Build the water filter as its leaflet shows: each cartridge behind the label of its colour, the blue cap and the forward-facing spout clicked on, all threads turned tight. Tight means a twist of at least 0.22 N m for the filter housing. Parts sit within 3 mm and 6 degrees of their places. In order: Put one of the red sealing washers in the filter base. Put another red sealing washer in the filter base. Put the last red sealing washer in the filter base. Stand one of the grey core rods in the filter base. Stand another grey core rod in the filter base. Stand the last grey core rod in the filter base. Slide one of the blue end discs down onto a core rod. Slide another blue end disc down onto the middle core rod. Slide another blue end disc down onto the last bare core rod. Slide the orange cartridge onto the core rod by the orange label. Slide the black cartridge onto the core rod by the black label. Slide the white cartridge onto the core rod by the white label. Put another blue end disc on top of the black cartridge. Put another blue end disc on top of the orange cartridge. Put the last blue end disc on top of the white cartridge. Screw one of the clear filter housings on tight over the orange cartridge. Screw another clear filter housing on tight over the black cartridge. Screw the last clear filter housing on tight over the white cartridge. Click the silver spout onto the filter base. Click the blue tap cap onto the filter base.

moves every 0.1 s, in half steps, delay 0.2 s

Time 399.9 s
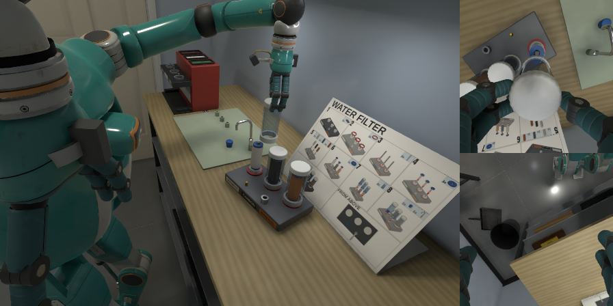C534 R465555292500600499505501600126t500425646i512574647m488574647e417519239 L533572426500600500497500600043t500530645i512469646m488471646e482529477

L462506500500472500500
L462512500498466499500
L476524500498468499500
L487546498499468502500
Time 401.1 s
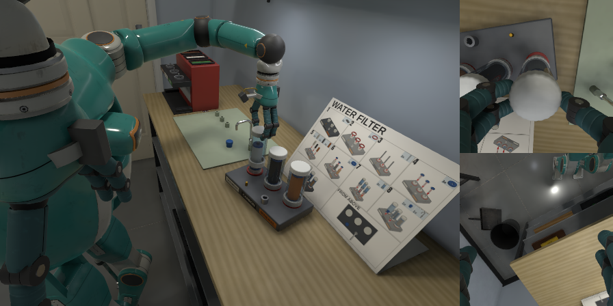C534 R465555292500600499505501600126t500425646i512574647m488574647e417519239 L526596426500600500461500592043t500530645i512469646m488471646e479538484

L500506500
L500504500
hold
hold
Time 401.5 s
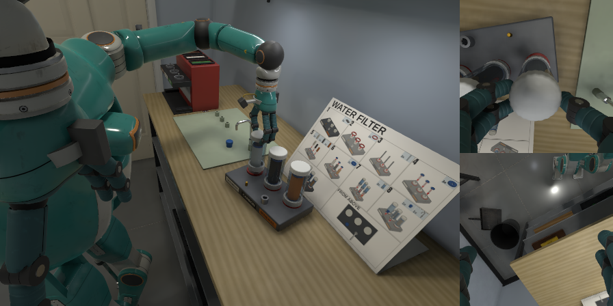C534 R465555292500600499505501600126t500425646i512574647m488574647e417519239 L526599426500600500461500592043t500530645i512469646m488471646e479540484

hold
L500500500500544500500
L500500500500586500500e501496498
L500500500500604500500
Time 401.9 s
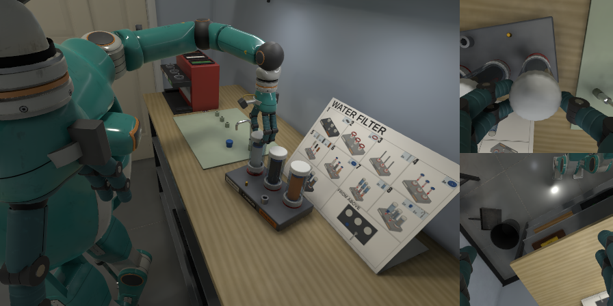C534 R465556292500600499505501600126t500425646i512574647m488574647e417519239 L526600426500600500464500593043t500530645i512469646m488471646e479540484

L498498499501606498500
L497498501501606498500
L498498504501606498500
L498498504502606501500
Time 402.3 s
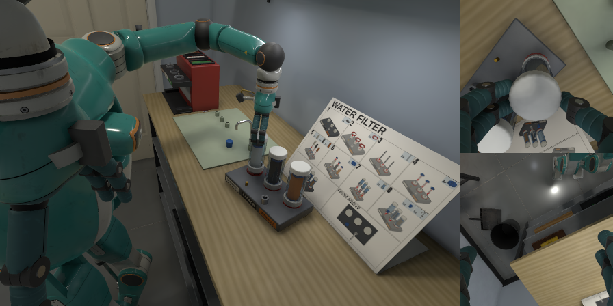C534 R465556292500600499505501600126t500425646i512574647m488574647e417519239 L526600425500600500538500592043t500530645i512469646m488471646e479540484

L498498504503606499500
L499498506501606498500
L499498506501606498500
L500498509501604498500e497496501
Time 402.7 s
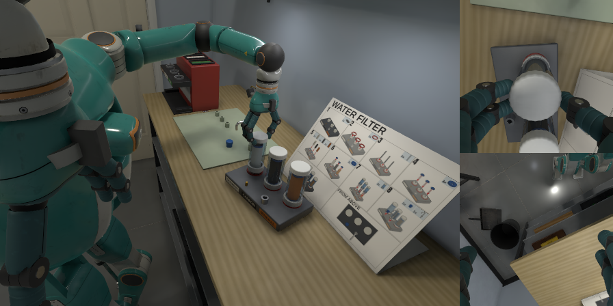C534 R465556291500600499505501600126t500425646i512574647m488574647e417519239 L526600425500600500592500538043t500530645i512469646m488471646e480541483

L502498510503604499500e497494501
L502498510501606498500e499498502
L505498509501606498500e498502504
L505498509501606498500
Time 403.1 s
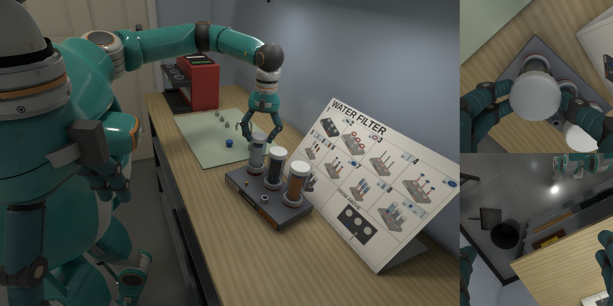C534 R465556291500600499505500600126t500425646i512574647m488574647e416519239 L525600424499600500593500462043t500530645i512469646m488471646e480541483

L506498510502604496500
L506498510502606496500
L507498508501606498500
L508498506501606498500
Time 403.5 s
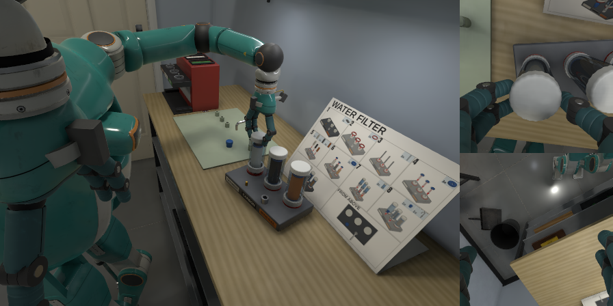C534 R465555292500600499505501600126t500425646i512574647m488574647e417519239 L525600425500600500539500408043t500531645i512469646m488471646e480542484

L509498504499604497500
L507498503499606497500
L506498501499606497500e500496500
L507498499499606497500
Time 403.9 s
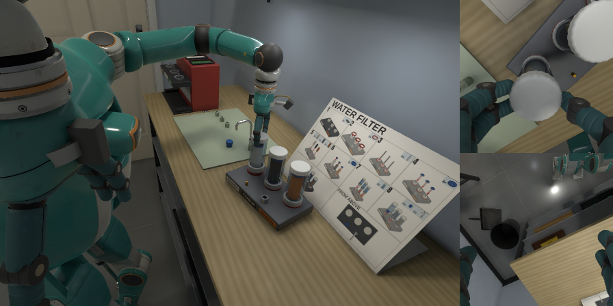C534 R465555292500600499505501600126t500425646i512574647m488574647e417519239 L525601426499600500463500407043t500531645i512469646m488472646e479544484

L507498499498606499500
L505496498500606500500
L506498496501604498500
L504498495499604497500
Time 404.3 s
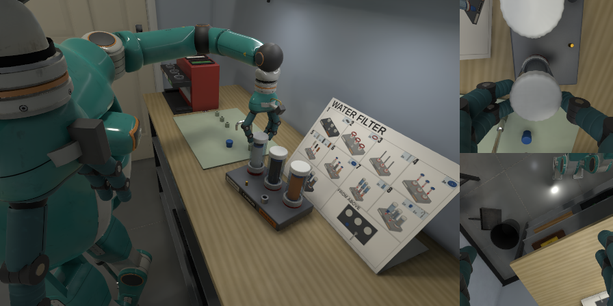C534 R465555292500600499505501600126t500425646i512574647m488574647e417519239 L525601426499600500408499461043t500531645i512469646m488472646e479544484

L503496495498606499500
L503498495498608499500
L501498494500600500500t500481495i500515497m500514497e501496498
L500498496501564498500t500493499i500505499m500505499
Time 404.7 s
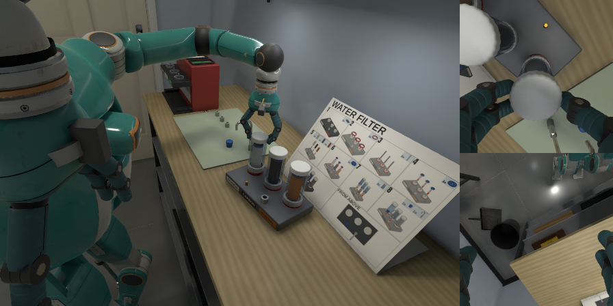C534 R465555292500600499505501600126t500425646i512574647m488574647e417519239 L526601426500600500407500536043t500531645i512469646m488472646e479545484

Lt500501500i500499500m500499500
Lt500502500i500498500m500498500
Lt500503500i500497500m500497500
Lt500503500i500496500m500496500
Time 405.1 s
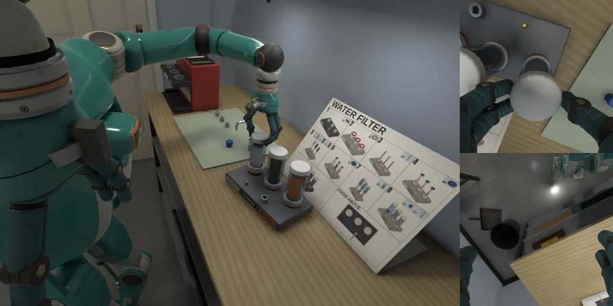C534 R465556292500600499505501600126t500425646i512574647m488574647e417519239 L526601426500600500427500568047t500533646i512468646m488470646e479544484

L499498497t500505500i500496500m500493500
Lt500503500m500495500
hold
hold
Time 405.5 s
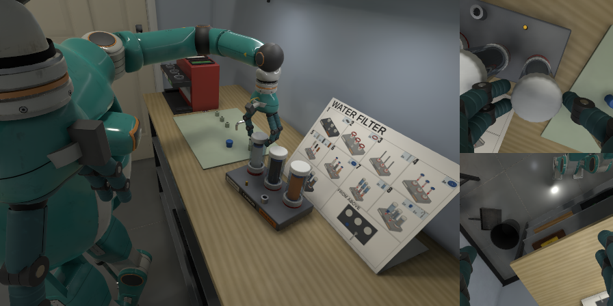C534 R465556292500600499505501600126t500425646i512574647m488574647e417519239 L526600425500600500427500568055t500537646i512464646m488465647e480544484

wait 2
L500500500500454500500
L500500500499408502500
L500500500499390502500
L500500500500388500500
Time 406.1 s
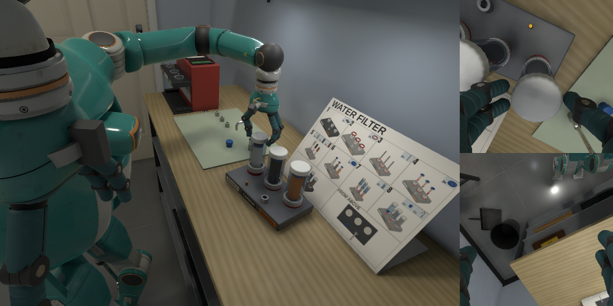C534 R465556292500600499505501600126t500425646i512574647m488574647e417519239 L526600426500600500414500550057t500538646i512463646m488464646e480544484

L500500500500388500500
L500500500500388500500
L500500500500386500500e499492502
L500500500500388500500
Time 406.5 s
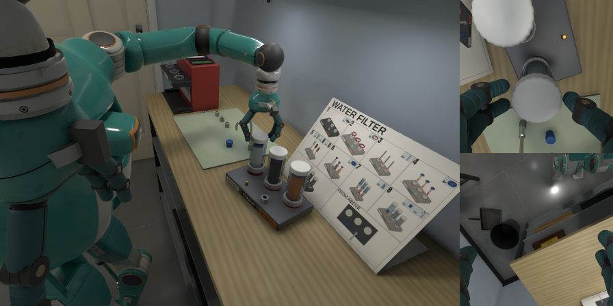C534 R465556292500600499505501600126t500425646i512574647m488574647e417519239 L526600425500600500404500471057t500538646i512463646m488464646e480544484

L500500500500388500500
L500500500500388500500
L500500500500388500500
L500500500498388499500
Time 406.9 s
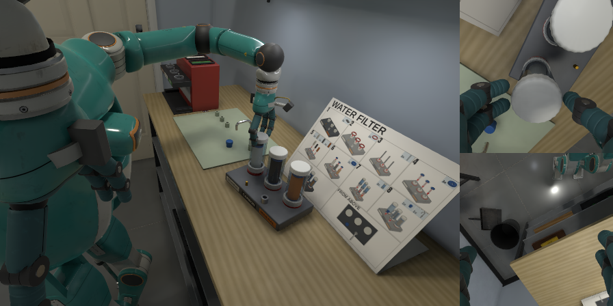C534 R465555292500600499505501600126t500425646i512574647m488574647e417519239 L526600426500600500457500410057t500538646i512463646m488464646e480543484

L500500500497386501500e497492501
L499500502499388502500
L500498500500388500500
L500502500500388500500
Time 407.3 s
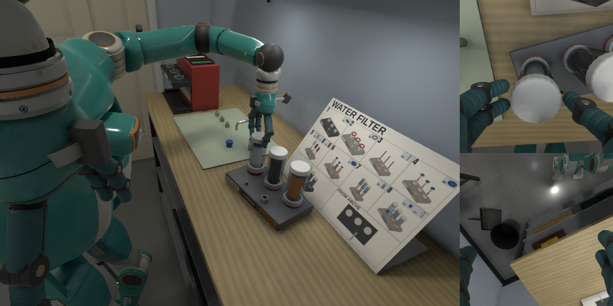C534 R465555292500600499505501600126t500425646i512574647m488574647e417519239 L526600426500600500537500407057t500538646i512463646m488464646e479543484

L500500500500388500500
L500500500499388502500
L500500500499388502500
L500500500499388502500e500492500
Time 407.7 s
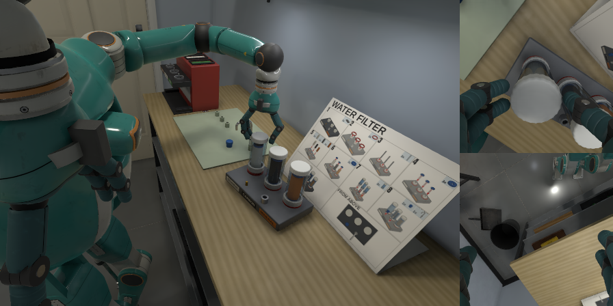C534 R465556292500600499505501600126t500425646i512574647m488574647e417519239 L526600426500600500594500465057t500538646i512463646m488464646e479542484

L500500500500388500500
L500498500500388500500
L500500500500388500500
L500500500499388502500
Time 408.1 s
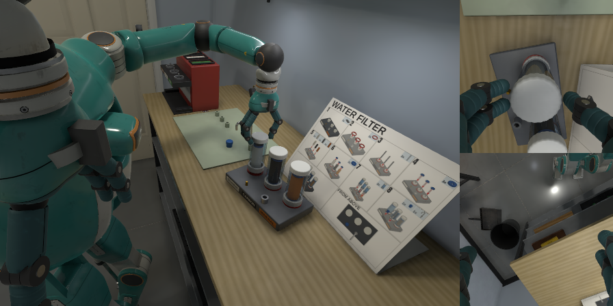C534 R465556292500600499505501600126t500425646i512574647m488574647e417519239 L526601426500600500589500545057t500538646i512463646m488464646e479541484

L500500500499386502500
L500500500500386500500t500496500i500504500m500504500
L500500500500388500500t500495500i500505500m500505500e501490498
L500500500500396500500t500495500m500505500
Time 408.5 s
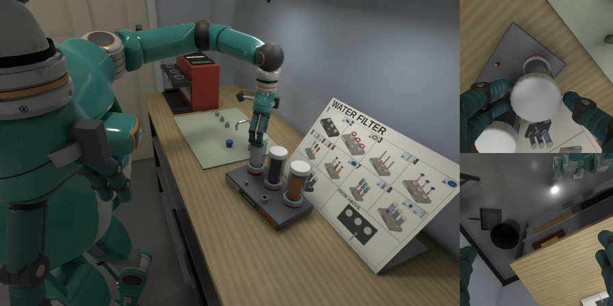C534 R465555292500600499505501600126t500425646i512574647m488574647e417519239 L526600426500600500527500596057t500538646i512463646m488464646e479541484

L500498500499434502500t500495500i500505500m500505500
L500500500499474502500t500499500i500505500m500505500
Li500505500m500505500
Lt500494498i500503499m500503499
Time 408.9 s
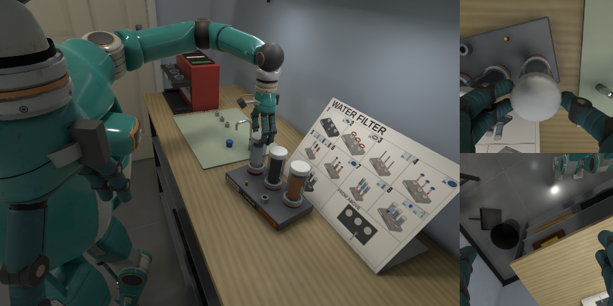C534 R465556292500600499505501600126t500425646i512574647m488574647e417520239 L526600426500600500468500595047t500533646i512468647m488469647e479540484

Lt500484496i500509498m500509498
Lt500475493i500515496m500515496
L500500500500508500500t500475492i500517495m500517495
L500500500501546498500t500475492i500519495m500519495
L501500498501588498500
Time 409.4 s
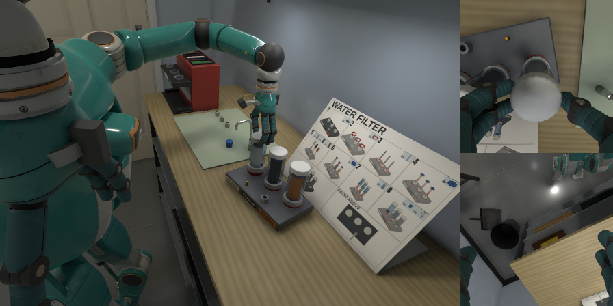C534 R465555292500600499505501600126t500425646i512574647m488574647e417519239 L526600426500600500468500595044t500531645i512470646m488470646e479540484

L501500498500608500500
L500500500500612500500
L500500500500612500500
L500500500501612498500e500498500
